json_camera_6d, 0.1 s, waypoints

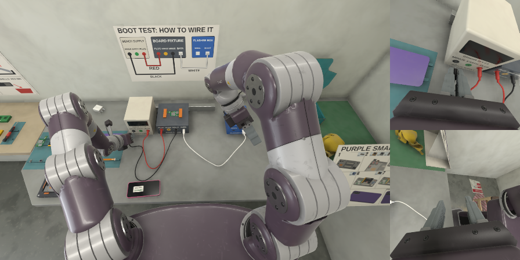R 194 22 617, 57 75 35, 3 40 -91, 49. L -325 31 940, 16 -16 97, 97 -15 -19, 10. Base. Head -3 54. Camera 837, 0 -58 -81
{"right": {"position": [0.194, 0.022, 0.617], "rotation": [0.822, -0.530, -0.206, 0.030, 0.402, -0.915], "gripper": 0.049}, "left": {"position": [-0.325, 0.031, 0.940], "rotation": [-0.180, -0.975, -0.131, 0.970, -0.155, -0.185], "gripper": 0.010}, "base": [0.000, 0.000, 0.000], "head": [-0.050, 0.949]}

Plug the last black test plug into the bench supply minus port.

{"right": {"position": [0.194, 0.022, 0.617], "rotation": [0.823, -0.530, -0.206, 0.030, 0.402, -0.915], "gripper": 0.049}, "left": {"position": [-0.325, 0.027, 0.943], "rotation": [-0.184, -0.975, -0.126, 0.970, -0.159, -0.181], "gripper": 0.000}, "base": [0.000, 0.000, 0.000], "head": [-0.048, 0.949]}
